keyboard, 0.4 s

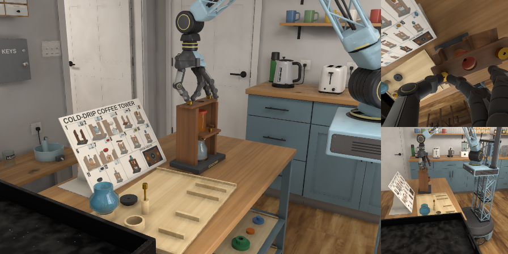R 1 252 1323, 1 100 0, 87 -1 49, 5, tips 0 -14 174, 30 105 171, 0 15 177, -30 102 173. Camera 1358, 0 28 96, 100 -1 0

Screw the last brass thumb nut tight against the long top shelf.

> d1 e12 x5 thumb 0 2 -1 index 0 -3 2 middle 0 -4 -3 ring 0 -3 2
